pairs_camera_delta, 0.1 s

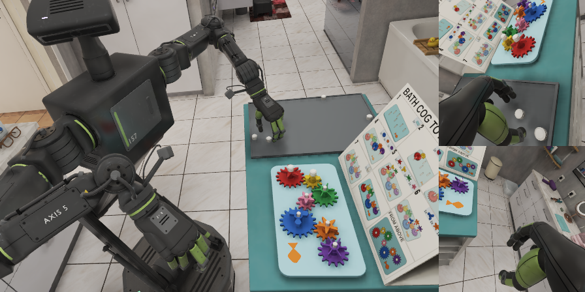R -63 216 623, 12 76 64, 81 30 -50, 45, tips 15 17 124, 24 76 125, 7 77 125, -10 40 66, -22 39 59. L 172 -44 1100, 12 75 65, -64 -44 63, 55, tips 15 -11 124, 24 -82 126, 6 -82 125, -10 -40 66, -22 -40 59. Base. Camera 738, -12 -76 -64

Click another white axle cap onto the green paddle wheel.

R: position x=+0 y=+0 z=+0 grip=+1 thumb thumb_x=+0 thumb_y=-1 thumb_z=-1 index index_x=+0 index_y=+0 index_z=+0 middle middle_x=+0 middle_y=+1 middle_z=+0 ring ring_x=+0 ring_y=+0 ring_z=+0 little little_x=+0 little_y=+0 little_z=+0 | L: position x=+0 y=+5 z=+6 grip=-17 thumb thumb_x=+0 thumb_y=-13 thumb_z=+1 index index_x=+0 index_y=+12 index_z=+0 middle middle_x=+0 middle_y=+12 middle_z=+0 ring ring_x=+0 ring_y=+0 ring_z=+0 little little_x=+0 little_y=+0 little_z=+0 | base forward=+0 left=+0 turn_left=+0.0
